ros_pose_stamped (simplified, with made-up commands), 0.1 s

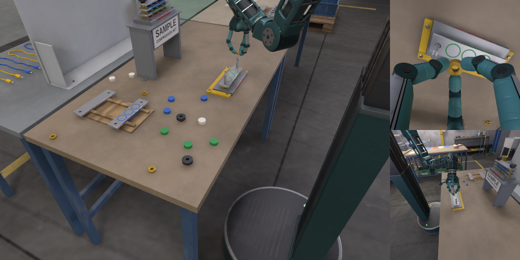R 376 -309 940, 0 0 -100, 16 99 0, 19, tips 0 -18 153, 16 9 152, -16 9 153. Base. Camera 45 763 1442, 35 -68 -65, -90 -45 -2
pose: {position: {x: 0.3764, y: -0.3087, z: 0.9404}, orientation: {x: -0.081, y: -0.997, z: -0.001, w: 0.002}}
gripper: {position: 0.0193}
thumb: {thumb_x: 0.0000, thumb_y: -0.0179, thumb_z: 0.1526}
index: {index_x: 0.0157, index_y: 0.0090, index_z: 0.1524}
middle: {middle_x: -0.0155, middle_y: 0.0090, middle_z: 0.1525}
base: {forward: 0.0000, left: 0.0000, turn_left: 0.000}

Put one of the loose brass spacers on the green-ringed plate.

pose: {position: {x: 0.3882, y: -0.3394, z: 0.9422}, orientation: {x: -0.082, y: -0.997, z: 0.002, w: 0.000}}
gripper: {position: 0.0045}
thumb: {thumb_x: 0.0000, thumb_y: -0.0124, thumb_z: 0.1503}
index: {index_x: 0.0084, index_y: 0.0045, index_z: 0.1487}
middle: {middle_x: -0.0082, middle_y: 0.0044, middle_z: 0.1488}
